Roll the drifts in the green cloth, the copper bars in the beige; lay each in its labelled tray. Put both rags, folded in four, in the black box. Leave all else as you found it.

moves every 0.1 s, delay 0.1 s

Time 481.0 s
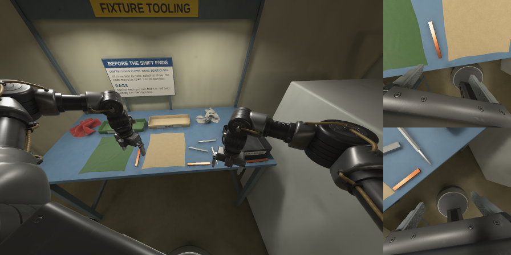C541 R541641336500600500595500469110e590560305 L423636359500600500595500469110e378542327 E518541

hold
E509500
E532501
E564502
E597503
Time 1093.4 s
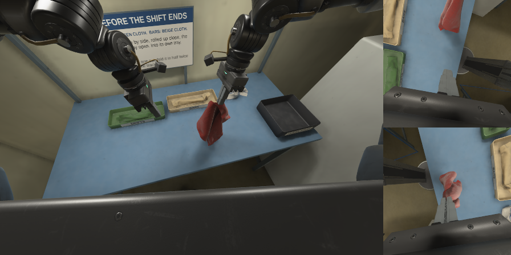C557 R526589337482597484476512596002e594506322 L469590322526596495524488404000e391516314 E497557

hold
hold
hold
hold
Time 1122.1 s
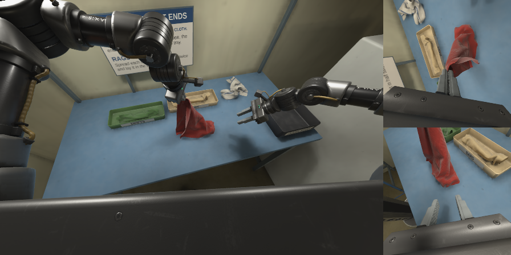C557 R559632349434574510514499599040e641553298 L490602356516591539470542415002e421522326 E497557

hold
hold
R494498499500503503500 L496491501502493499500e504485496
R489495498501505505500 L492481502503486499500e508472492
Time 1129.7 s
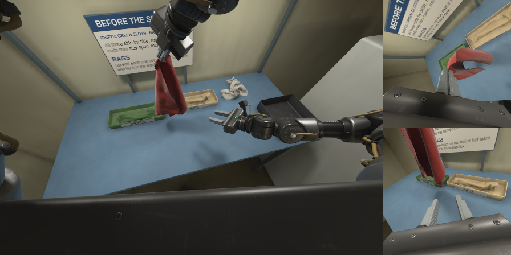C557 R524619345425538554559500581040e637574298 L473559361449577538566563460002e462484300 E497557

hold
hold
hold
hold
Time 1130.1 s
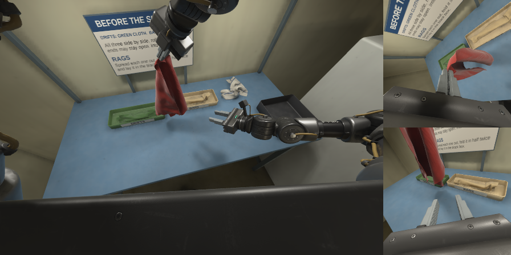C557 R524619345425538554559500581040e637574298 L473559361449577538566563460002e462484300 E497557

hold
hold
hold
hold
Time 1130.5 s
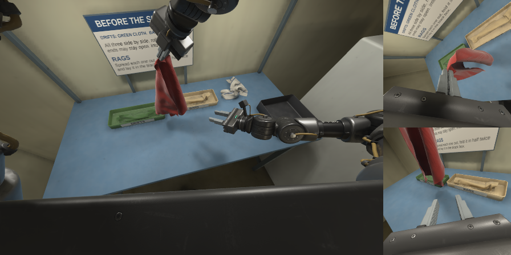C557 R524619345425538554559500581040e637574298 L473559361449577538566563460002e462484300 E497557

hold
hold
hold
hold
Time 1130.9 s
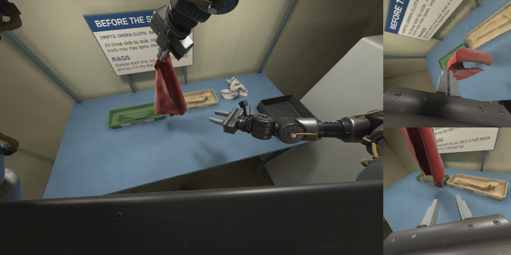C557 R524619345425538554559500581040e637574298 L473559361449577538566563460002e462484300 E497557

hold
hold
hold
hold
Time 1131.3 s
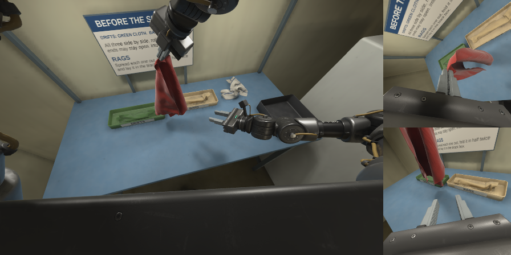C557 R524619345425538554559500581040e637574298 L473559361449577538566563460002e462484300 E497557

hold
R488500499501497501500
R477499498502493502497
R472498497502492503500
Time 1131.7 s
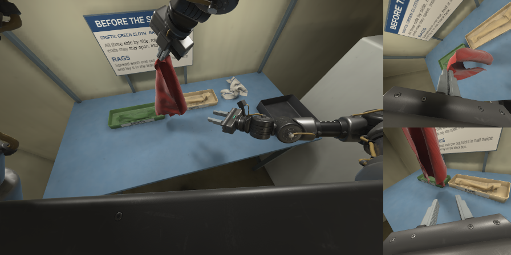C557 R519619345422536551555500584040e634576300 L473559361449577538566564460002e462484300 E497557

R472498497501492503500
R471498497501492503500e483504517
R473498498502493503500e482504517
R477500500501495502500
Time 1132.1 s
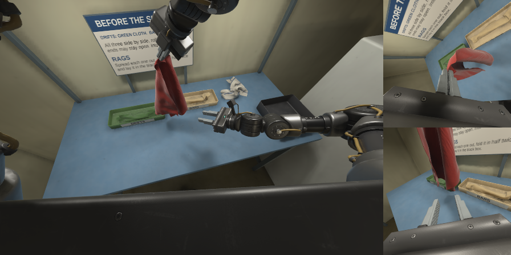C557 R507618344415531543545500589037e627578307 L473559361449577538566563460002e462484300 E497557

R481502502501496501500
R482502504501497501497
R483502504500498501500
R483501504500498501500
